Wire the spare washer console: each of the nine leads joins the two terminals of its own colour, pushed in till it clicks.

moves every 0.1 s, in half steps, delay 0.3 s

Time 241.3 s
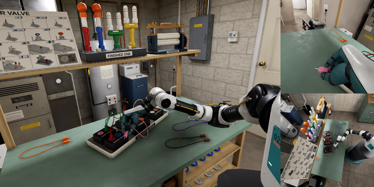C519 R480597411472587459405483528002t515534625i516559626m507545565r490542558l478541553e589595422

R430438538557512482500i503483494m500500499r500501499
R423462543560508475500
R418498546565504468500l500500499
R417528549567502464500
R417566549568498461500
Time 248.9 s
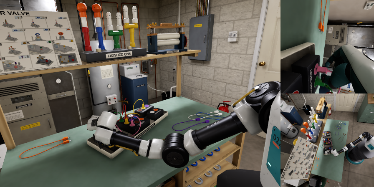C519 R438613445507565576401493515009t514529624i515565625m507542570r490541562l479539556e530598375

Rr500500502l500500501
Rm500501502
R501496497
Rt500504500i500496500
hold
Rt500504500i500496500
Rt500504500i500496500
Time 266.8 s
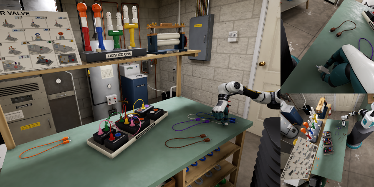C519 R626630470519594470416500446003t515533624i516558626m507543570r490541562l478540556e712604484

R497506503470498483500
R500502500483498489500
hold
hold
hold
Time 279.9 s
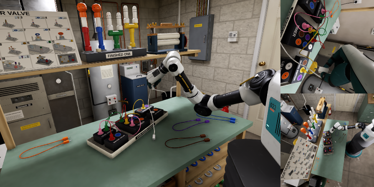C519 R517571488492570571407520470002t515534624i516557626m506545563r490543556l478542551e588593454

R500596540496516534500t501512496i502487495
R498590530496510524500t502514496i503486495
R497578521499504513500t501513496i502488495
R498562511t501508498i501492497
R499546506499500503500t501507498i501493498r500499500
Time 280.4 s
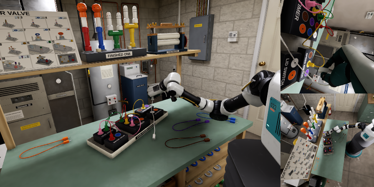C519 R517595501492564577401504487002t515533624i516557626m506545563r490543556l478542551e611601455

R499524503i501493498m500500501r500499501l500500501
hold
Rm500500502r500500501
hold
hold
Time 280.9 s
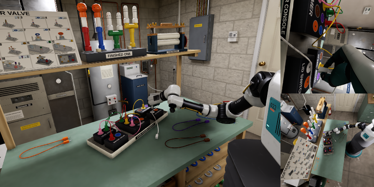C519 R516610504489564576401497489003t516533624i516558626m507545563r490543557l478541552e617605452

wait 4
R509500487504500502500
R515506479508500505500
R511514484
R499514498
R484508513
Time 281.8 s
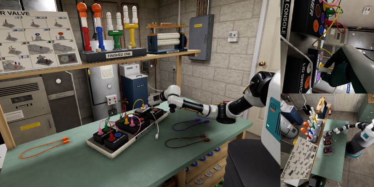C519 R517610504489563577401497489003t516533624i516558626m507545565r490543557l478541552e617605452

R477502520
R474496522
R477496520
R489490509
R502486496
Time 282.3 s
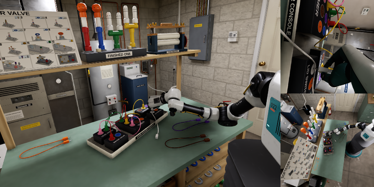C519 R515613504488561578401496488003t516533624i516558626m507545565r490543557l478541552e617608449

R517482482
R526484474
R522488479
hold
hold
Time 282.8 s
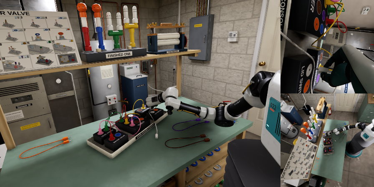C519 R513611506488561578401496488003t516533624i516558626m507545565r490543557l478541552e614608449

hold
hold
hold
R503504498499500503500
R503510498
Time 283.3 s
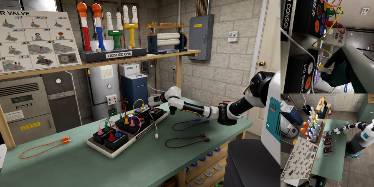C519 R516610504488561578401496488003t516533624i516558626m507545565r490543557l478541552e617607450

R503512498
R502510499
R502510499
R501508497
R501506497
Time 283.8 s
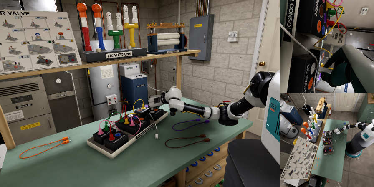C519 R517613504487561578401494488003t516533624i516558626m507545565r490543557l478541552e619607450

R502504499
hold
Rt501508498i502491497
Rt501509497i502489496m500500499
Rt501511497i502488496m500500498r500500499l500500499
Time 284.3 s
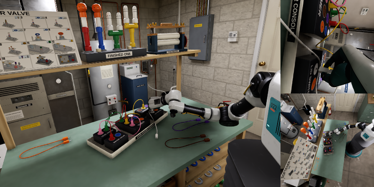C519 R517615504487561578401494488003t515533624i516558626m507545565r490543557l478541552e619608449

Rt501512496i502487495
Rt502521493i504478491m500500499l501500500
R502500499t504532486i506468483
R502502499t505533484i507467482
R502504499t505533484i507466481
R502508499l500500499
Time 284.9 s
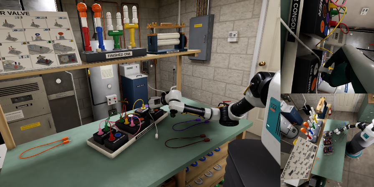C519 R517615504487561578401494488002t515534624i516557626m507545563r490543557l478541551e619608449

R504512500
R506512501r500501499
R506514501
R507516503
R507520503
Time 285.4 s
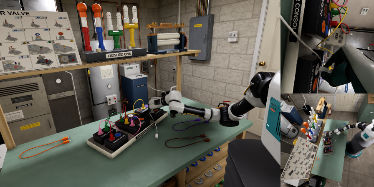C519 R517616504487561578401494488001t515535624i516557626m507545563r490543557l478541551e619608449

R508522505
R508524505
R509520503
Rt506530486m500500499
hold
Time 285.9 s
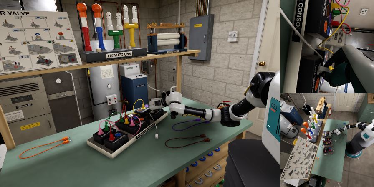C519 R517617504486561578401493488000t514536623i516558626m507545563r490543556l478541551e621608449

hold
R506510501t506530485
R503504501
R502496499
R501492497
R501492497
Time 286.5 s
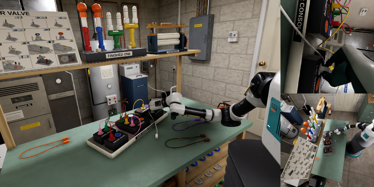C519 R517618504486560578401493488000t514537623i516559626m507545562r490543556l478541551e621608449

R502492496
hold
hold
Rt502524490i505472487
Rt500509497i501490497
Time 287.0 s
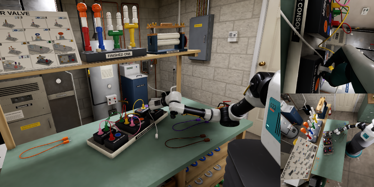C519 R517617504487562578401494488000t515536623i516559626m507545562r490543556l478541551e620608449

Rt500499500i500501500
Rt500497500i500503500
Rt500495500i500504500
Rt500489500i499509499m500499505r500498503l500499503
Rt500492501m500499504r500499503
Ri499504499m500499508r500498506l501498506
Rm500500505r500499503l501499503
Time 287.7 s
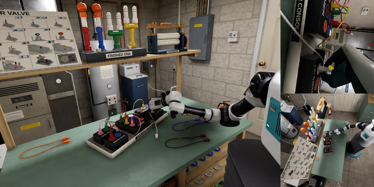C519 R517617504487561578401494488007t515532624i516563626m507545563r490543556l478541551e620608449

Ri500499500m500501504
Rm500500502r500500502l500500502
Rm499500502
Rm499500502r500500502
Rm500500502r500500502l500500502
R500496496m500500502r500500502
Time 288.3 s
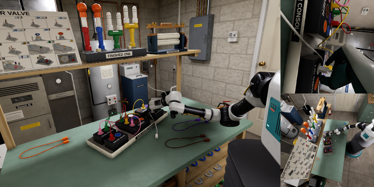C519 R517617504487561578401494488016t515525625i515569625m507544571r490541562l479539556e620608449

R501488487
R504476473r500499501l501500501
R508464454498500501500r500499501
R511456440493502500500
R510460434477502498500
R506472436461504499500
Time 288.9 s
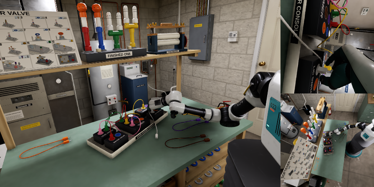C519 R517615502487561578401494488016t515525625i515569625m506543574r490541565l478539559e620608449

R503490441441506497500
R501502447430508498500
R501508450424508497500
R502510451424508497500
R502512451421508496500
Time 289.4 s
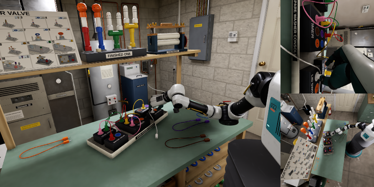C519 R519609487489578562401493492016t515525625i515569625m506543574r490540566l479539560e619606451

R502514451420508497500
R502518451421508496500
R500520452425506498500
R501530457435506499500
R501540464450506499500
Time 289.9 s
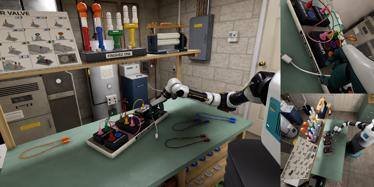C519 R520614471495600495400495505016t515525625i515569625m506543574r490540566l479539560e623588465

R501546473468504499500
R500542481
R500526488496500500500
hold
hold
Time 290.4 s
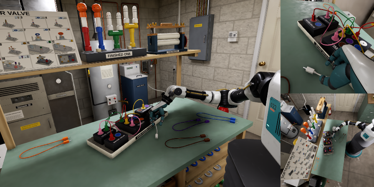C519 R520622462495589455401500510016t515525625i515569625m506543574r490540566l479539560e625589464

hold
hold
R499500487
R496506472502502499500
R494512461502504499500
R493514457500506500500
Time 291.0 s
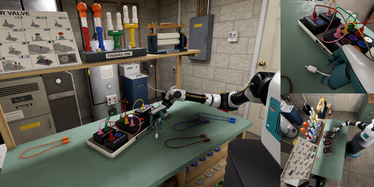C519 R520625461495588453401500510016t515525625i515569625m506543574r490540566l479539560e624592462

R494516466
R496518476
R499518487
R499514491
R500506493
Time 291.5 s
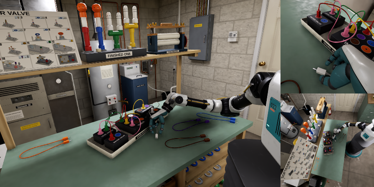C519 R518630452494588453401500513016t515525625i515569625m506543574r490540566l479539560e624600457

hold
R501498497
hold
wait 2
Rt500506500i500495500
hold
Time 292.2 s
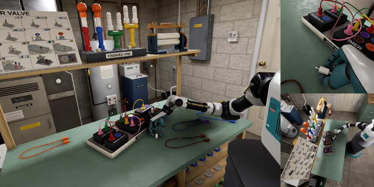C519 R518632451494588453401500513016t515525625i515569625m506543574r490540566l479539560e623602455

Ri500495500
Rt500505500i500495500
Rt500505500i501495500
Rt500505500i501494500
Rt500505500i501494500
Rt500503499i500496499l500500499
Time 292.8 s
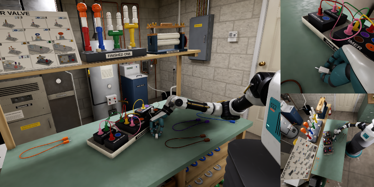C519 R518632451494588453401500513005t515532625i515562626m506543574r490540566l479539560e623602455

Rt500504498i500496498m500500498r500500498l500500498
Rm500500497r500500497l500500497
Rm500500497
Rm500500497r500501498l500501498
hold
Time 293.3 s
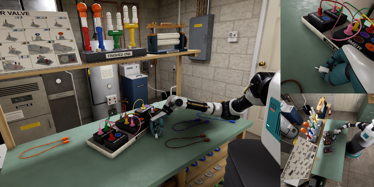C519 R518632451494588453401500513003t515534624i516560625m506544572r490540564l479539557e623602455

hold
R503492501489508502500
R504488502479514504500
R505494504468514506500
R505502504462510508500
R503508505465508508500
R500508504471504507500
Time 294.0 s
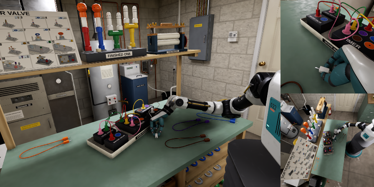C519 R518631451491585448402500518003t515534624i516560625m506544570r490541562l478540556e626599457

R500506500
R501500497494500502500
R501498497
hold
hold
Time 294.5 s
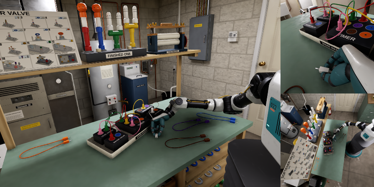C519 R519633452483568429403500523002t515534624i516560625m506544570r490541562l478540556e628596459

hold
hold
R501500497
R501502497
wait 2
Rt500505499i501495499r500500499
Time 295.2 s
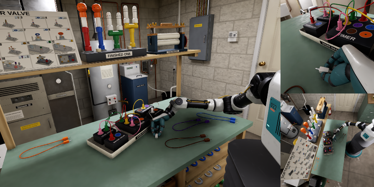C519 R519633452483568429403500523002t515534624i516560625m506544570r490541562l478540556e628596459

Rt500510497i501491497m500500498r500500498l500500499
Rt500514496i502486495m500500497r500500497l500501498
Rm500500497
Rm500500497r500500497l501501498
Rm500500497l500501498
Rt500514495i502486495m500500497r499501498
hold
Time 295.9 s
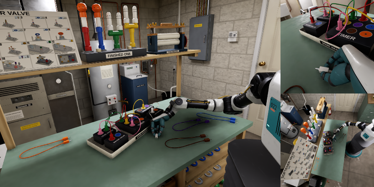C519 R519633452483568429403500523001t516535624i516559625m506544567r490541560l478541554e628596459

Rm500501498r500501499l500500498
R501490497
R499472498501498502500r500501499
R492444503508496505500
R486416511519492511500
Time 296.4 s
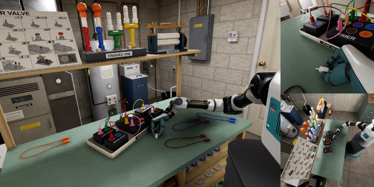C519 R519633452483568429403500523002t515535624i516559625m506545563r490542557l478542551e628596459

R475396523534486519500
R465386534548480526500
R456388543558476531500
R453396545563474531500
R452408548564472530500
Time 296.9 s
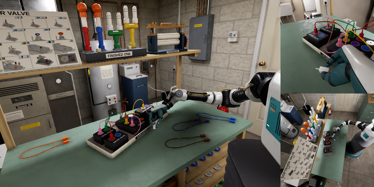C519 R515617456481577439402488515002t515535624i516559625m506545563r490543556l478542551e628588464

R450420549566472529500
R450438549568472528500
R452454548566472524500
R450470549566472521500
R452484550568472520500
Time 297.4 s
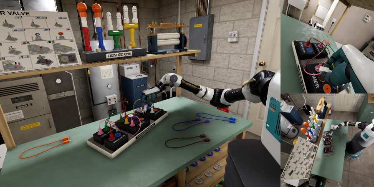C519 R503595470468593481409465479002t515535624i516559625m506545563r490543556l478542551e613587465

R450502551571470518500
R451518553570470517500
R453536549566472514500
R459548543557474511500
R468558535543480508500
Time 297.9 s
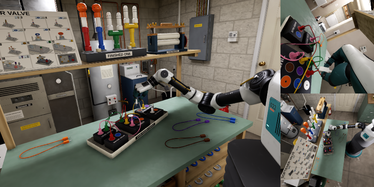C519 R490591484452585523425474440002t515535624i516559625m506545563r490543556l478542551e594590459

R477562524527488504500
R487562513514496503500
R492550505
R497534502503500501500
R499514498
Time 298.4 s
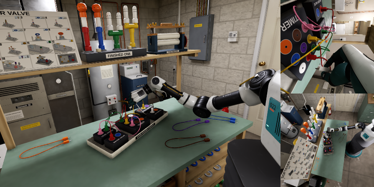C519 R480604495441569542438495422002t515535624i516559625m506545563r490543556l478542551e585593452

R502502496
R502496496
hold
hold
hold
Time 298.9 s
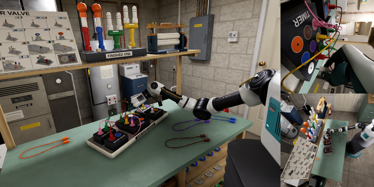C519 R479611495441568544438496422002t515535624i516559625m506545563r490543556l478542551e585595450

R502494496
R502492496
hold
hold
hold
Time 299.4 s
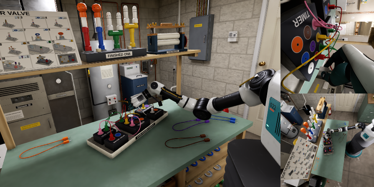C519 R479610495441568544438496422002t515535624i516559625m506545563r490543556l478542551e585595451

R503506501
R503514501498500501500
R504518500
R503512498
R503508498
R501506497
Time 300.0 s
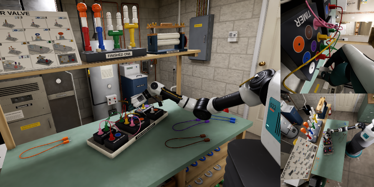C519 R480612496441568543438495422002t515535624i516559625m506545563r490543556l478542551e585595451

R501506497
R503506498
hold
hold
hold
